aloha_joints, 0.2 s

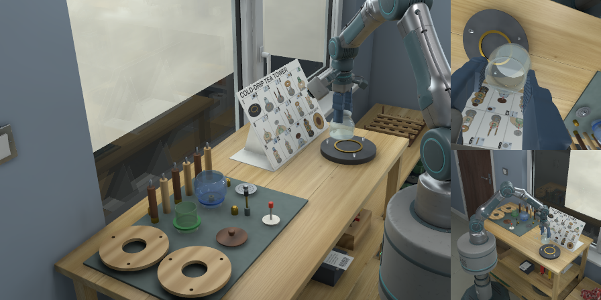R joints 39 36 94 1 50 -40, 486 -367 171, 0 1 -100, -1 100 1, 62. Torso joints 205. Base. Camera -190 1222 946, 52 -72 -46, -82 -57 -4
[0.683, 0.634, 1.645, 0.016, 0.865, -0.703, 0.69, 0.205, 0.000, 0.000, 0.000]

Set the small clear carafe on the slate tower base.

[0.747, 0.695, 1.543, 0.005, 0.900, -0.760, 0.60, 0.205, 0.000, 0.000, 0.000]
